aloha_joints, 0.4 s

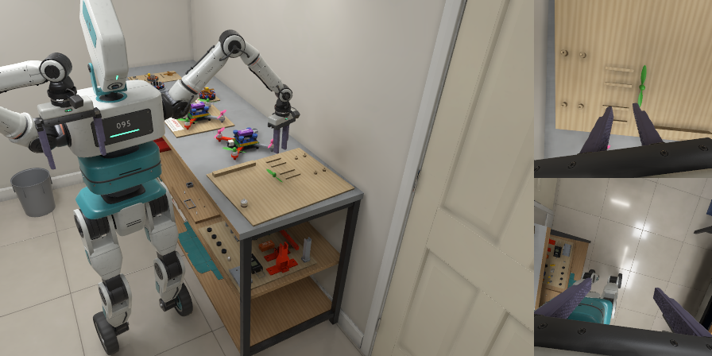R joints 155 42 -113 106 -40 102 -121, 318 -194 403, 0 0 -100, 0 -100 0, 128. L joints -17 141 -64 97 1 42 -61, 195 651 118, 0 0 -100, 17 -98 0, 41. Torso joints 396. Base. Camera 1459 -402 1020, -66 52 -54, 60 80 3
[-0.303, 2.467, -1.125, 1.686, 0.014, 0.729, -1.062, 0.32, 2.710, 0.740, -1.968, 1.850, -0.690, 1.775, -2.110, 1.00, 0.396, 0.000, 0.000, 0.000]

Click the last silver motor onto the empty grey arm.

[-0.276, 2.558, -0.924, 1.957, -0.192, 0.567, -0.695, 0.32, 2.710, 0.740, -1.968, 1.849, -0.689, 1.775, -2.110, 1.00, 0.395, 0.000, 0.000, 0.000]
